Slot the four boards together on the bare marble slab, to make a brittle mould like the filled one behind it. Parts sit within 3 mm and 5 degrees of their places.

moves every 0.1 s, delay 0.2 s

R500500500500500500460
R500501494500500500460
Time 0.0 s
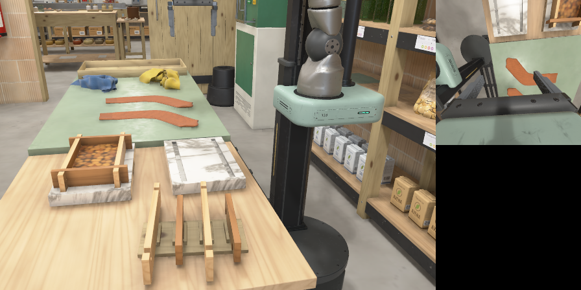C522 R481523535500600500402500480110e565438552

R499503486500500500460
R497507473499500500466
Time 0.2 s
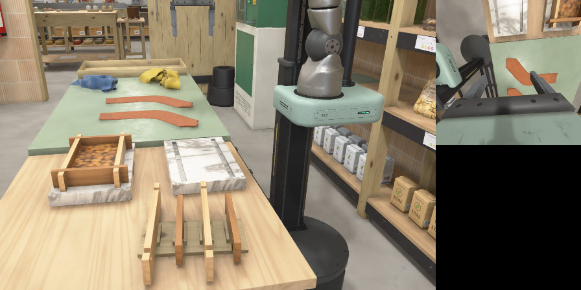C522 R481523534500600500402500480080e565438552

R496510461498501500500
R495512452498502500500
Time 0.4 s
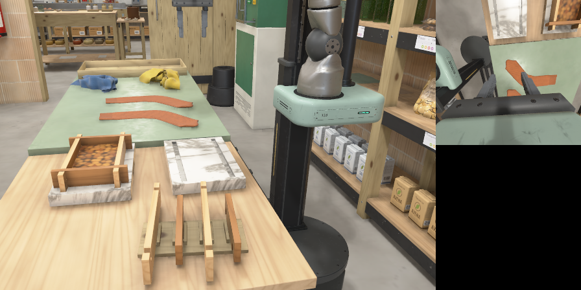C522 R480524530500600500402500480041e565438552

R495513449497501500500
R495514448497501499500
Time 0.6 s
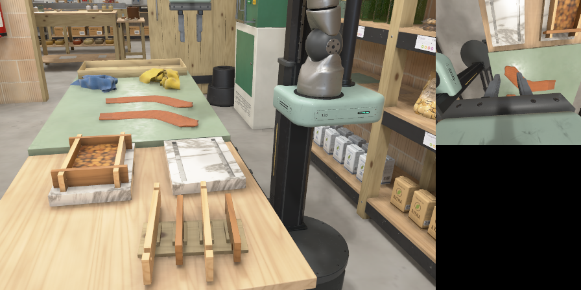C522 R479526521500600498402500481036e562439550

R495514448497502499500
R495515448497502500500
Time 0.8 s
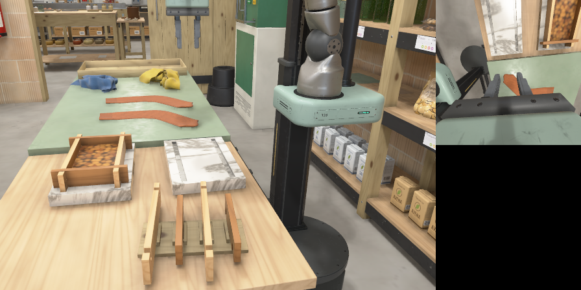C522 R478529509501600496402500482036e557441546

R495515449496501500500
R495516449496501500500
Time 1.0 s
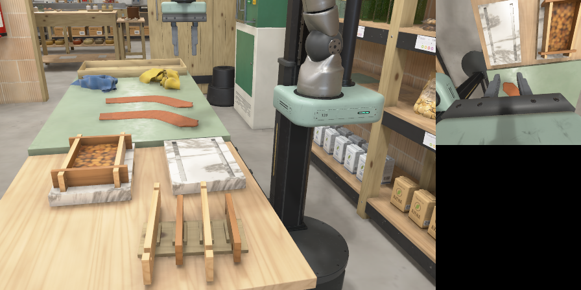C522 R477533498501600495401501484036e553443542

R495516449497501500500
R495516449497501500500
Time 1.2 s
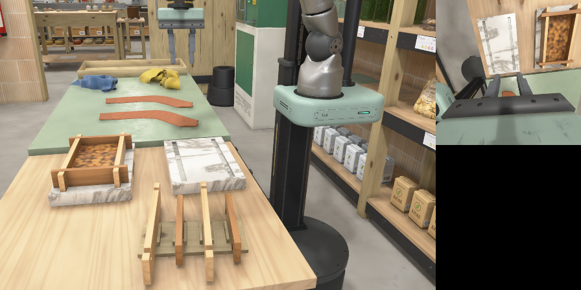C522 R476536486502600492401500484036e548446538

R495517450497502500500
R495519450497502500500
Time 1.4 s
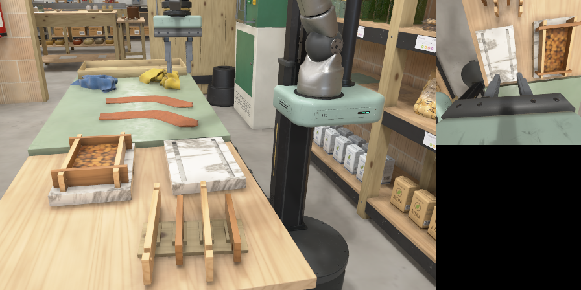C522 R475540475502599490401500485036e544449532

R495519450496501500500e480523476
R495520450496501500500
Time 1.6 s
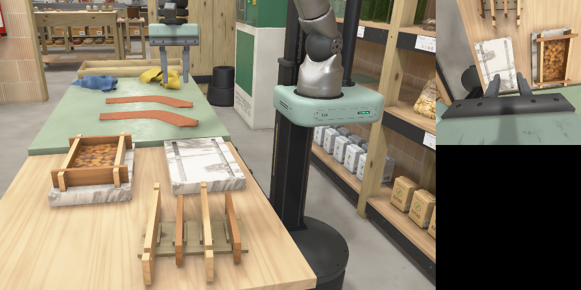C522 R474544464502599488401500487036e539453527

R495520451497502500500
R496522451497502500500
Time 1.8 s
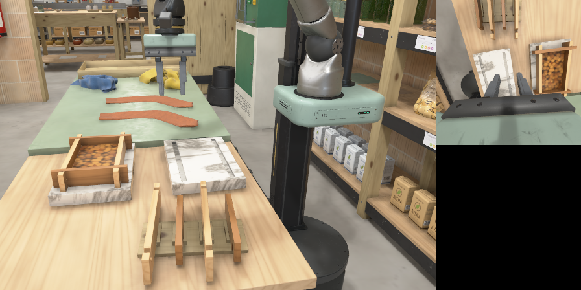C522 R472548453502599485401500488036e535458521

R495523452497501500500
R495524453496501500500
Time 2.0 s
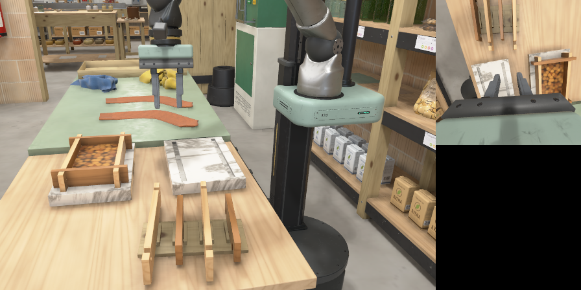C522 R472552442502599484401500489036e532464515

R495527453496501500500
R495529456497502500500
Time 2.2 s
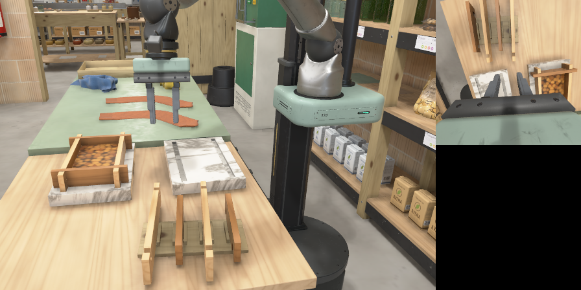C522 R470558432502598482401500490036e529472508

R495532458497502500500
R496533465497501500500
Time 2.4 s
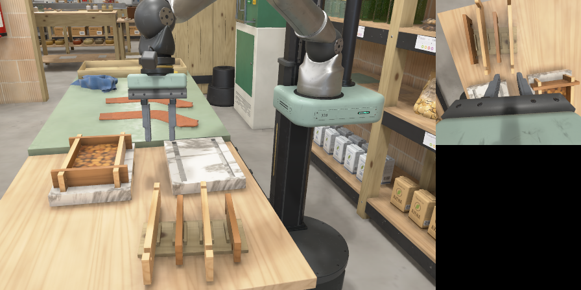C522 R469564422502598479400500491036e526480501

R497532474497501500500
R498526484
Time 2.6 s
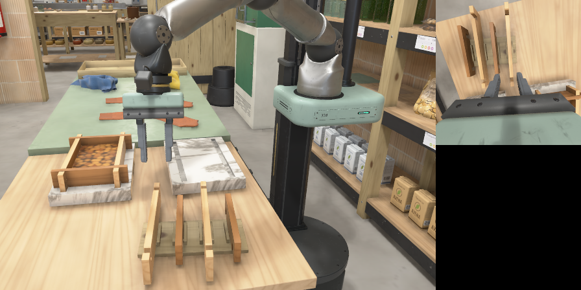C522 R469571413502597477400500492036e524491495

R499519493
R499511498
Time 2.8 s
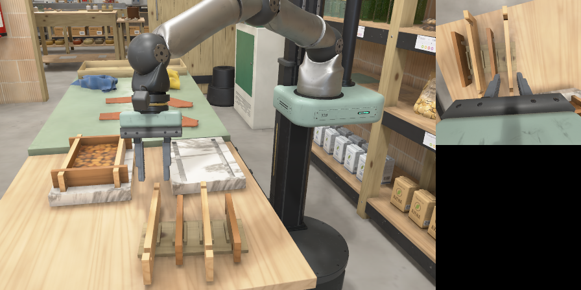C522 R468578408502597476400501493036e523500491

hold
hold
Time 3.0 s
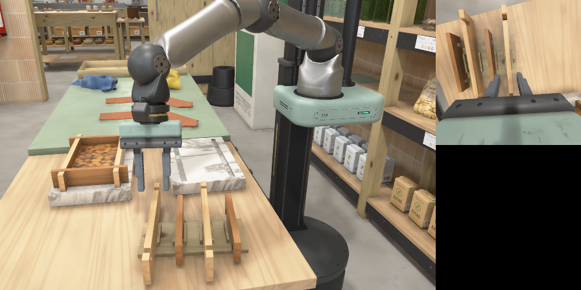C522 R468581407502597475400500493036e523504489

hold
R499508500
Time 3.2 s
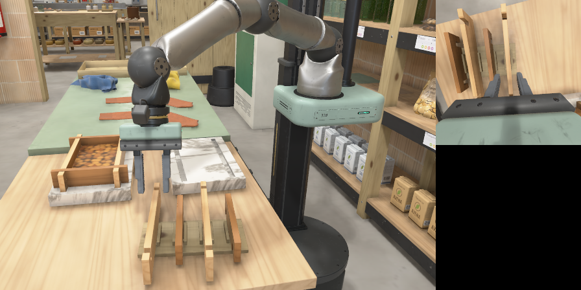C522 R468582407502597475400500493036e523504489

R499516500
R499524500
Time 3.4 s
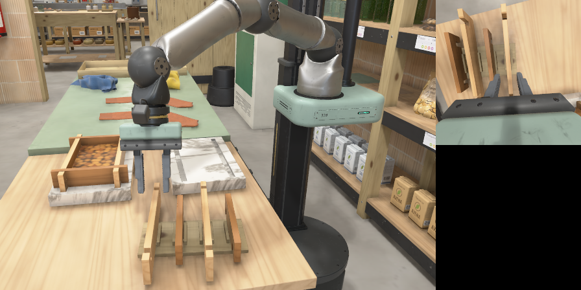C522 R468582407502597475400500493036e523504489

R500525500
R500522500
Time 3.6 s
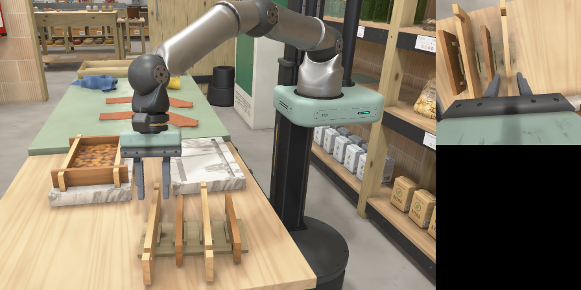C522 R467586407502597475400500493036e522506489

R500514499
R500507500
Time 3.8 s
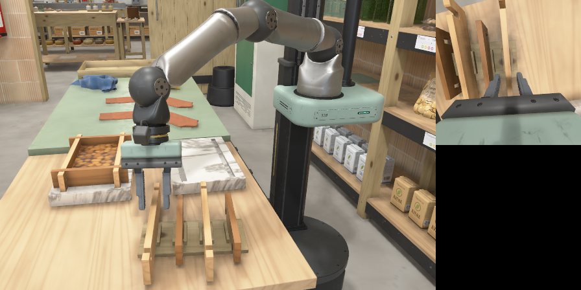C522 R468592407502597475400500493036e522509488

hold
hold
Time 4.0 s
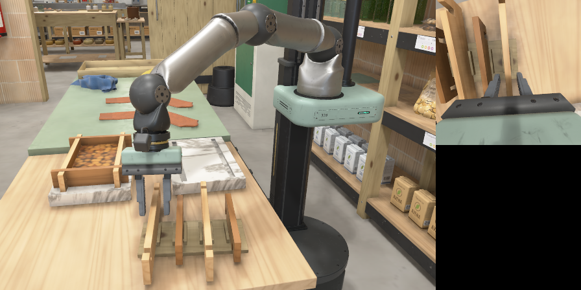C522 R468595406502597475400500493036e521511488

R500500500500500500464
hold
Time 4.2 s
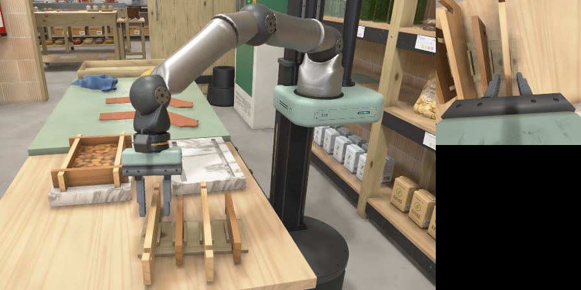C522 R468595407502597475400500493036e521511488

hold
hold
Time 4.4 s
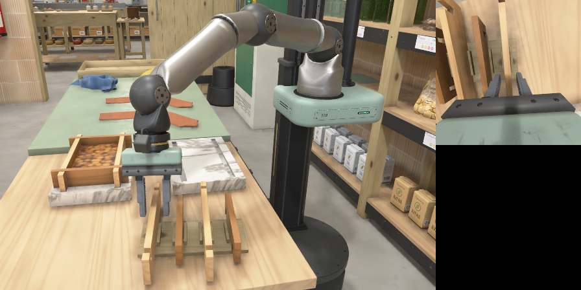C522 R468595407502597475400500493018e521511488

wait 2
R500490500
R500480502
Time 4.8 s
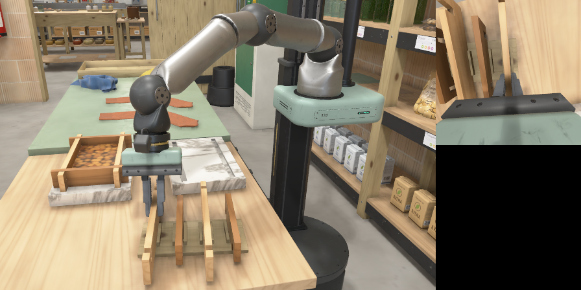C522 R468595407502597475400500493011e521511488

R500472512
R501471525500499500500
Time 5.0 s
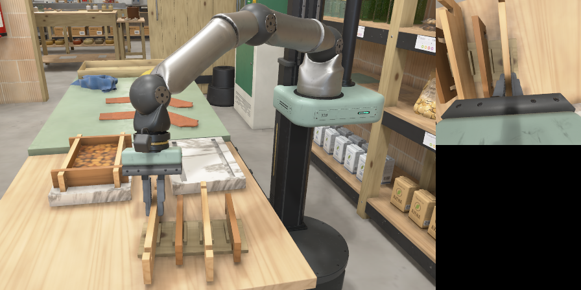C522 R468593407502597475400500493011e521511488

R502473539500498500500
R503481549500497500500
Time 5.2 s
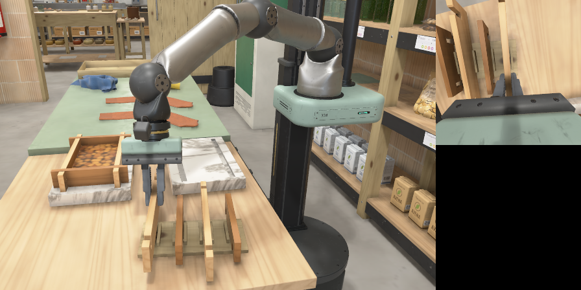C522 R468588409502597475400500493011e522505490

R502488554500497500500
R503492556500497500500
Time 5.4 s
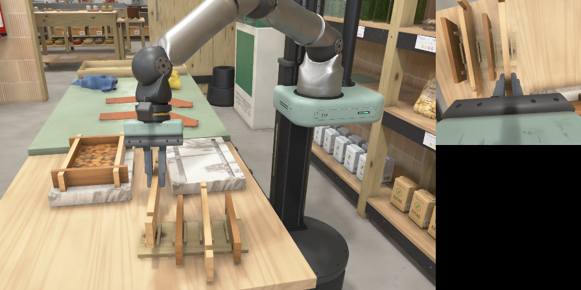C522 R468582417502597475400500492011e522493496

R503495555501497499500
R503498555501497499500
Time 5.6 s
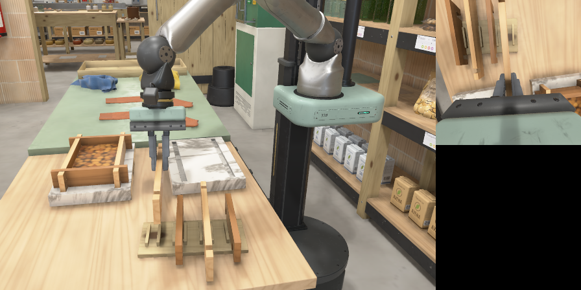C522 R468579429502597475401499489011e522483504

R502501555500497499500
R503503555500497500500
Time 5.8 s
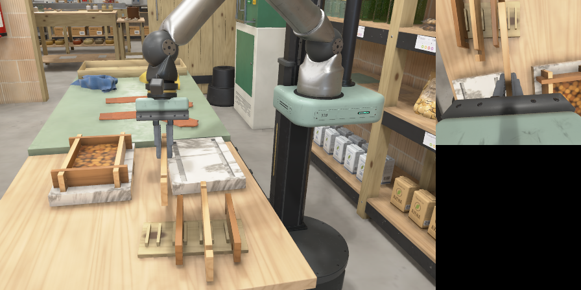C522 R469578441503597475401499487011e522475512

R502506555500497500500
R503509553
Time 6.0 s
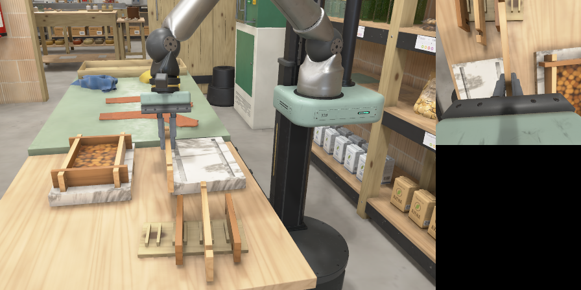C522 R470578453504597475401500485011e522470519

R502512547500498500500
R502514538
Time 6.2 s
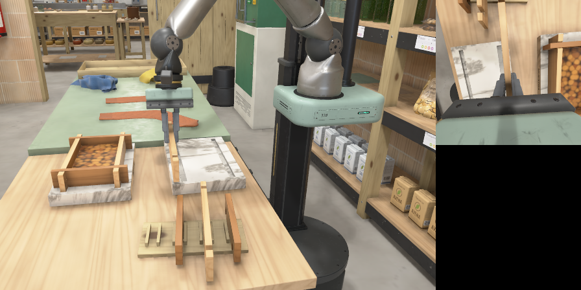C522 R470579465504597475402499482011e522466526

R501514524
R501512512
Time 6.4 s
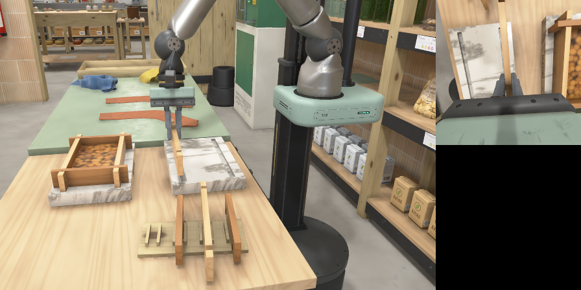C522 R471582476504597475402499481011e521465532

R500507504
hold
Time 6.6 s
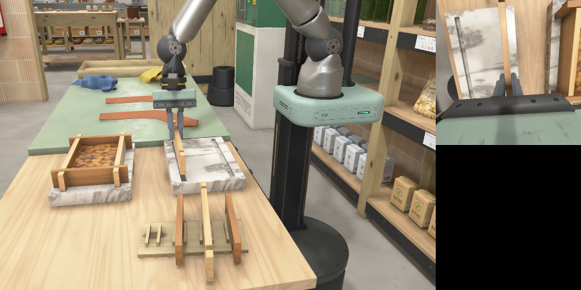C522 R471585482504597475402499481011e520465535

R500500500
hold
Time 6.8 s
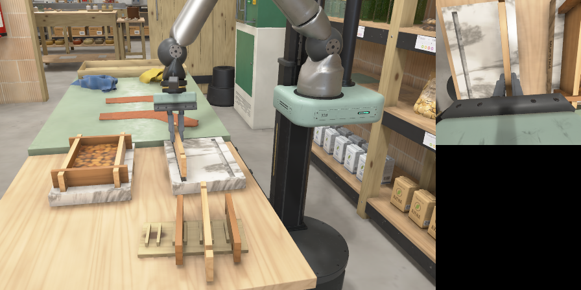C522 R471587483504597475402499481011e519465536

R500500500
R500502500500499499500
R499505500
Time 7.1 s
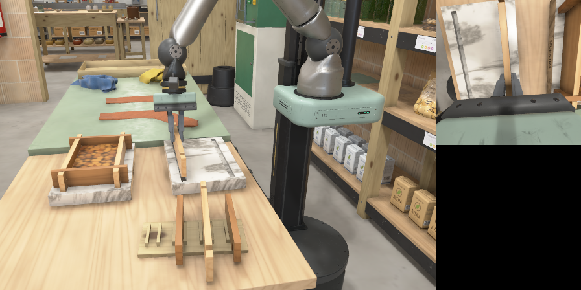C522 R471587483504597475402499481011e519465536

R499506500
R500505500
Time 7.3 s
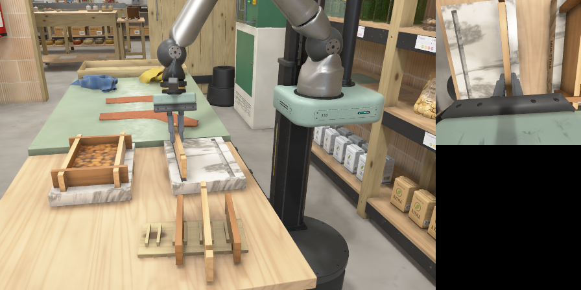C522 R471588483505597476402500480011e519466536

R500505500
R500506500
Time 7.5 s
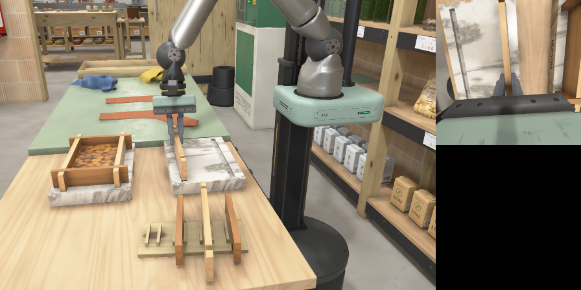C522 R471589483505597476402500480011e518467535

R500506500
R500505500
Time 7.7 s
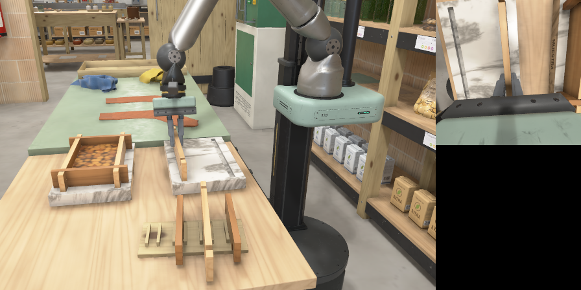C522 R471590483505597476402500480011e517467535

R500503500
hold
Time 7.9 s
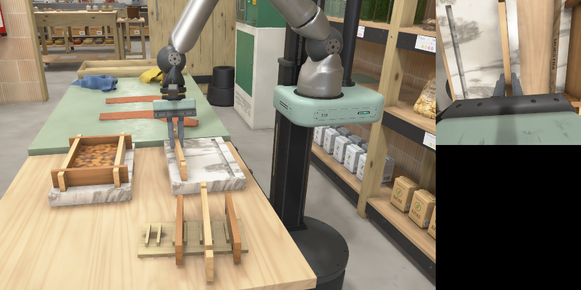C522 R471591483505597476402500480012e517468535

hold
R500503500500500501524
hold
R500502500500500500500
